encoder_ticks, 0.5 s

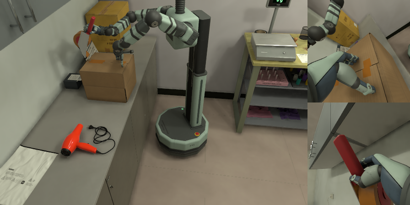R joints 82 34 85 81 -35 8 -46, 681 -41 1279, 44 90 -1, 66 -32 68, 16, tips 13 23 104, 19 52 104, 5 50 104, -9 46 101. L joints 129 12 18 90 -23 -38 -76, 508 58 1064, 0 -3 -100, 4 100 -3, 81, tips 13 9 103, 18 -89 104, 3 -90 105, -11 -90 102. Torso joints 823. Base. Camera 653 1513 1895, -19 -74 -64, -96 28 -4
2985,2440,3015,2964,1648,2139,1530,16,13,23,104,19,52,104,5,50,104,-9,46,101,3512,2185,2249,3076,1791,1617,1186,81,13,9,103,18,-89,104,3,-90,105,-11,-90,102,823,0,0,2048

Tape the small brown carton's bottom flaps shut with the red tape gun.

2969,2427,2998,2954,1607,2123,1490,0,16,68,76,17,26,90,4,33,95,-9,40,99,3498,2188,2248,3071,1788,1618,1181,81,12,5,103,18,-89,104,4,-89,106,-11,-90,102,822,0,0,2048
